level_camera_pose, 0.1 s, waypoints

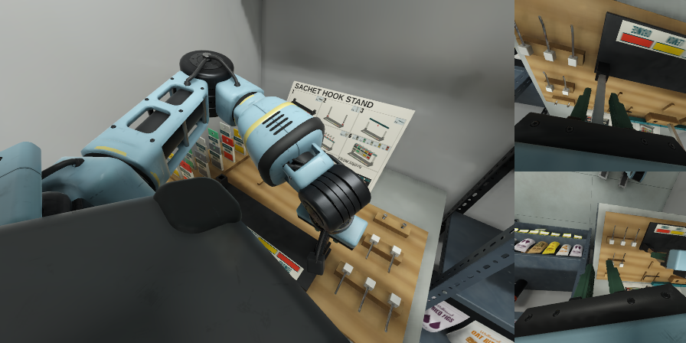R 309 245 67, 6 98 16, -94 0 34, 22. L 158 402 252, 26 91 32, -77 0 64, 34. Base. Head 51 41. Camera 1388, 0 66 75, 100 0 0
R577561267506598516406500534022 L539600313526591532423500564034 B500500500 E500500

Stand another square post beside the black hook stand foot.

L536595309526591531423500564034
